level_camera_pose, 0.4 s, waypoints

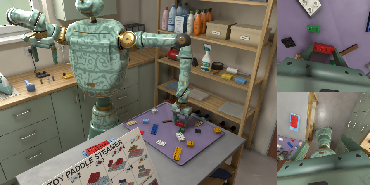R -487 393 1151, 0 100 0, -94 0 35, 110. L 247 813 1182, 0 100 -1, -79 0 61, 63. Base. Camera 838, 0 45 89, 100 1 0
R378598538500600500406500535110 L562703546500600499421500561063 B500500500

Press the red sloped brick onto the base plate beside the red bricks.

L562700546500600499421500561053
